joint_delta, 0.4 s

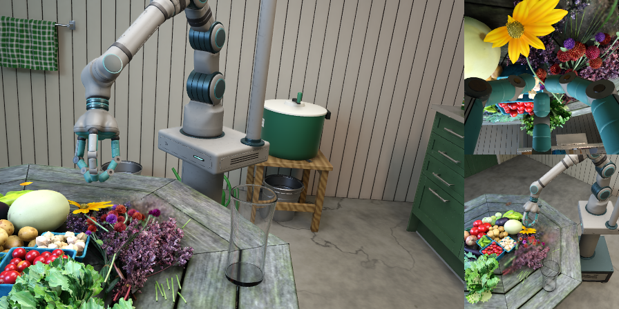R joints -15 6 23 98 34 36 -121, 567 187 905, 26 41 -87, -40 87 29, 14, tips 0 -20 178, 13 8 177, -13 8 177. Camera 1110 1178 1365, -69 -64 -32, -70 71 10

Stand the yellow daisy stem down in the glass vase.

R470527516486511407523491t500506497i493496496m507496496
